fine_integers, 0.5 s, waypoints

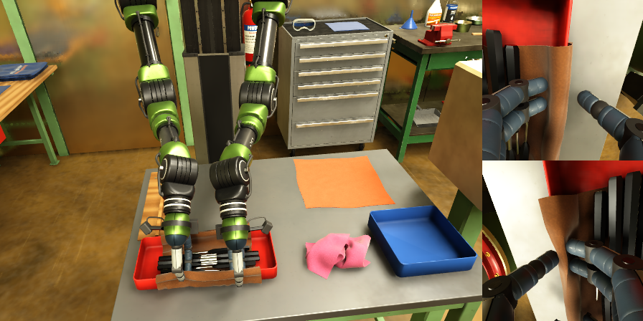R 801 -15 899, 27 0 -96, -96 -3 -27, 8, tips 0 -12 144, 12 12 146, -12 14 146. L 796 115 886, 21 3 -98, 97 11 21, 31, tips 0 24 145, 12 -24 146, -12 -24 147. Base. Camera 1353 162 1560, -84 -4 -54, -3 100 -4
80129,-1545,89882,-21100,20376,-2880,821,0,-1216,14448,1151,1219,14610,-1152,1412,14611,79558,11473,88631,19916,22343,2388,3100,0,2435,14539,1151,-2380,14644,-1151,-2370,14657,0,0,0

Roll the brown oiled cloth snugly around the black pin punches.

80122,-1515,91207,-21099,20379,-2872,737,0,-1092,14377,1152,1122,14529,-1151,1373,14544,79570,11477,88630,19915,22344,2389,3109,0,2462,14545,1152,-2368,14650,-1151,-2319,14642,4,-16,0
